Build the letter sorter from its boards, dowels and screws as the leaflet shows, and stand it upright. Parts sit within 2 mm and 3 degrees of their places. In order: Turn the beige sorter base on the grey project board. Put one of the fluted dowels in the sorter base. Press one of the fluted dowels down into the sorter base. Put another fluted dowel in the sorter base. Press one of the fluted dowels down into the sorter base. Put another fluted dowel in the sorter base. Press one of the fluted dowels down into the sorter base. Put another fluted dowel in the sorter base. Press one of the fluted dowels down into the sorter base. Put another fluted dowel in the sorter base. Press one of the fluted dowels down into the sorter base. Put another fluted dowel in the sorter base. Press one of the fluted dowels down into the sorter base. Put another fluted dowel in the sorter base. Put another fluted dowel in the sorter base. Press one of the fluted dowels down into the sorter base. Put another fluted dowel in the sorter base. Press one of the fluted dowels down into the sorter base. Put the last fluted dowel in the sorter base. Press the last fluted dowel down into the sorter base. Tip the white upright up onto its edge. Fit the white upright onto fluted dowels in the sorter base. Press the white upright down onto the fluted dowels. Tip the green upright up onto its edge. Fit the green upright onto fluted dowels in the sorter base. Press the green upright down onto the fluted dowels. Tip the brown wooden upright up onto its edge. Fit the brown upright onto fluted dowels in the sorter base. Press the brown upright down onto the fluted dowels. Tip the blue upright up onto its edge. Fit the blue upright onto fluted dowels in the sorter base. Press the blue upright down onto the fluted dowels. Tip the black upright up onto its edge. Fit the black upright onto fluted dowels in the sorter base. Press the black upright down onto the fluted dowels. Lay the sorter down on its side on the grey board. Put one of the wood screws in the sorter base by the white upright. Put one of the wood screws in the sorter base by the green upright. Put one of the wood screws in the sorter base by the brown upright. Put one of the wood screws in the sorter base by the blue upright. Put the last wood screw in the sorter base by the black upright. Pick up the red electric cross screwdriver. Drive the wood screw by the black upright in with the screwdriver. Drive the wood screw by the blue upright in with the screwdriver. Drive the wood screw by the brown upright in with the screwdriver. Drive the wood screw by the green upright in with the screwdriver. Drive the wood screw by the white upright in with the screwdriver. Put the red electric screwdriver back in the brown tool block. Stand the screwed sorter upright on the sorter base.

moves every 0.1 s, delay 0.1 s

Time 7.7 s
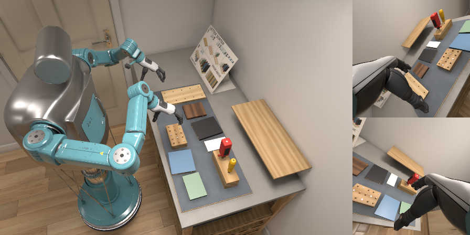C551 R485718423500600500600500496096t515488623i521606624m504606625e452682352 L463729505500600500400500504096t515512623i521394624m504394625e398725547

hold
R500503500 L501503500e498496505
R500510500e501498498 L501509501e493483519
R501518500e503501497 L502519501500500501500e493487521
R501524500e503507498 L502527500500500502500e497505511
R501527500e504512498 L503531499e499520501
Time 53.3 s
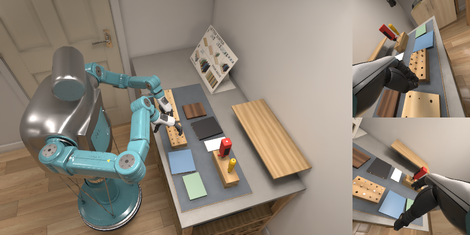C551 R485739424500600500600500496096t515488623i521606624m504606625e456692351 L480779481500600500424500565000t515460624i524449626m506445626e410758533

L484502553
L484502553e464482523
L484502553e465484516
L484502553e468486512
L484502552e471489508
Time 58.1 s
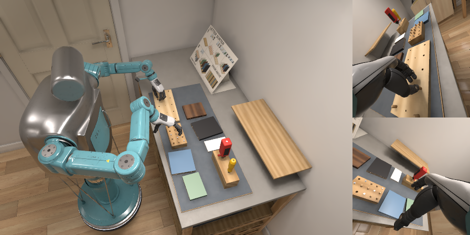C551 R485739423500600500600500496096t515488623i521606624m504606625e456692351 L467790528500600501424499564015t515468624i523438625m506438625e381747548

L500495499t500500501
L501486499t500500501
L500481499
L500487499
L500496500
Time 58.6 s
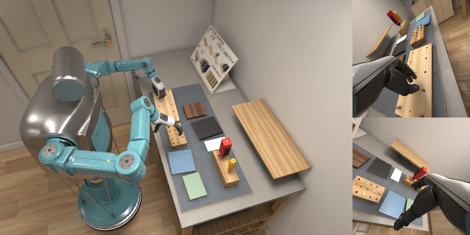C551 R485739423500600500600500496096t515488623i521606624m504606625e456692351 L468784528499600500424499565015t515468625i523438625m506438625e381746549

hold
hold
hold
L503499492
L507499482
L513498469
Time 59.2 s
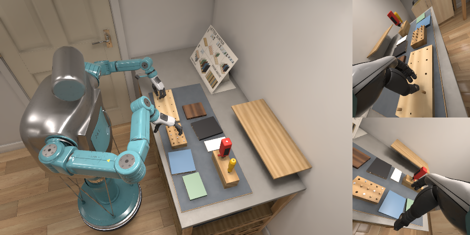C551 R485739424500600500600500496096t515488623i521606624m504606625e456692351 L468783525499600500424500565015t515468625i523438625m506438625e382746549

L517498459
L519497454e529511491
L520497451
L520497450
L520497451
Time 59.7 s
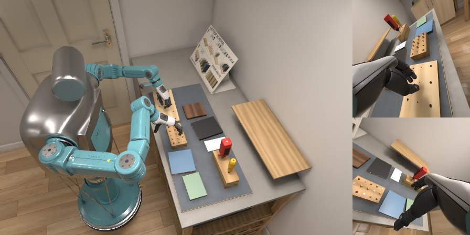C551 R485739423500600500600500496096t515488623i521606624m504606625e456692351 L478782503499600500424499565015t515468625i523438625m506438625e395750546

L519497451
L520497451
L520497450
L519497451500499499500
L517499458
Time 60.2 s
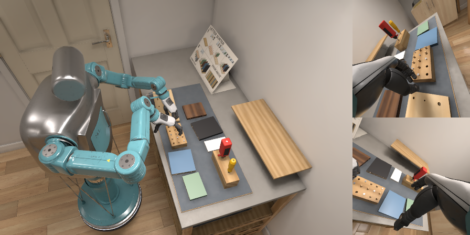C551 R485739423500600500600500496096t515488623i521606624m504606625e456692351 L488781476499600500424499564015t515468625i523438625m506438625e414757532

L513501467e518508472
L508503480
L504504491
L501503497
hold
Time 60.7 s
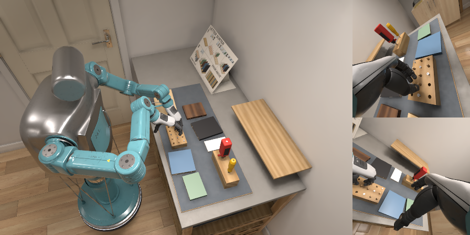C551 R485739423500600500600500496096t515488623i521606624m504606625e456692351 L493782464500600500423499564015t515468625i523438625m506438625e423761520

hold
hold
L500504501
L500508501499501500500
L500511501
L500512500
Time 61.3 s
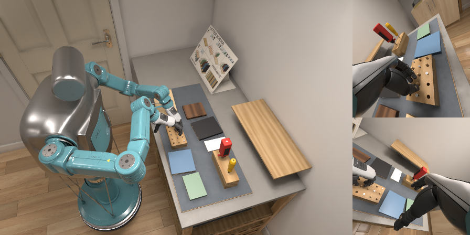C551 R485739423500600500600500496096t515488623i521606624m504606625e456692351 L493784464500600500424500564015t515468625i523438625m506438625e422761520

L500510500500500499500
L499507500
hold
L500501500
hold
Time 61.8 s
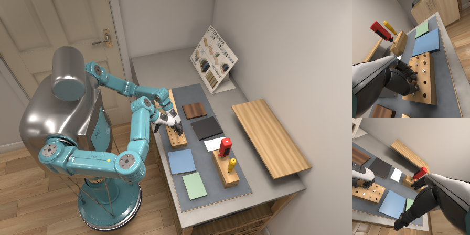C551 R485739423500600500600500496096t515488623i521606624m504606625e456692351 L493788464500600499424501565015t515468625i523438625m506438625e420762520

Lt500494500i500505500m500505500
hold
Lt500493500i500505500m500505500
Lt500494500i500505500m500505500
Lt500495499i500505500m500505500
Lt500498499i500506500m500501500
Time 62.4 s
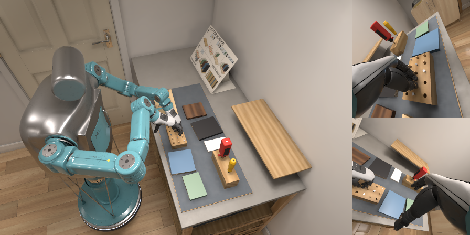C551 R485739423500600500600500496096t515488623i521606624m504606625e456692351 L493788464500600499424501565001t515460625i524445626m507444626e420762520

Lt500496498i500501499m500501499
hold
hold
hold
hold
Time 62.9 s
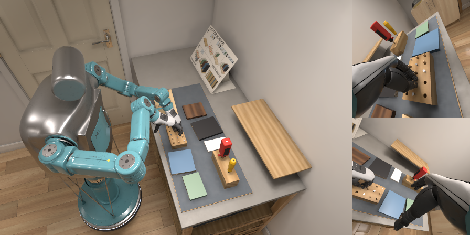C551 R485739423500600500600500496096t515488623i521606624m504606625e456692351 L493788464500600499424501565000t515459624i524445625m507445625e420762520

hold
hold
L500498500
L500495500
L500490500
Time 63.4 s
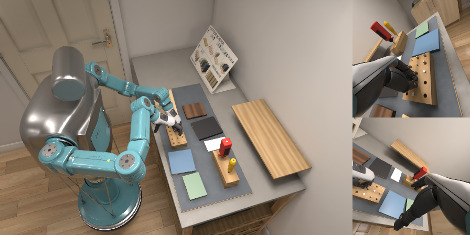C551 R485739423500600500600500496096t515488623i521606624m504606625e456692351 L493787464500600499424501565000t515459624i524445625m507445625e420762520

L500486501
L499482506
L498482514
L497487528
L496494541
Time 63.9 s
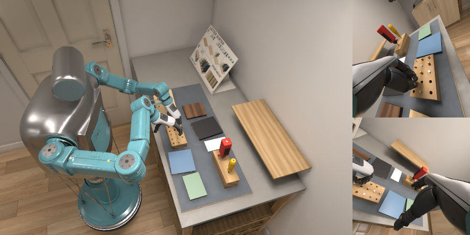C551 R485739423500600500600500496096t515488623i521606624m504606625e456692351 L492779468501600499424501565000t515459624i524445625m507445625e422760523

L495498550
L494501554
L493502555e476487527
L493502556e477487524
L494501555
